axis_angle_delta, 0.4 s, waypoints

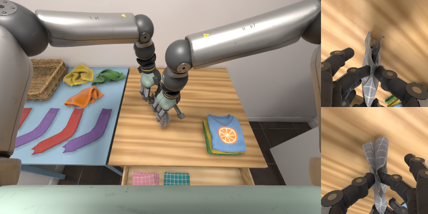R 464 -24 953, 18 7 -98, -54 84 -4, 1, tips 0 -7 143, 23 54 154, 0 12 146, -23 39 153. L 540 28 952, -14 -13 -98, 57 -82 3, 1, tips 0 7 144, 23 -39 153, 0 -11 145, -23 -27 148. Base. Head 0 54. Camera 128 1 1445, 58 0 -82, 0 -100 0

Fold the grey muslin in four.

right position: 1.8 -0.7 0.3; rotation: -0.12 -0.12 0.98 11.5; gripper: 0.0; thumb: 0.0 0.5 -0.3; index: 0.0 -0.3 0.0; middle: 0.0 -0.7 -0.3; ring: 0.0 0.0 0.0
left position: 0.5 0.7 0.3; rotation: -0.12 -0.12 0.99 12.1; gripper: 0.0; thumb: 0.0 -0.5 -0.3; index: 0.0 0.0 0.0; middle: 0.0 0.6 -0.2; ring: 0.0 0.2 -0.1
base: 0.0 0.0 0.0
head: 0.1 0.0
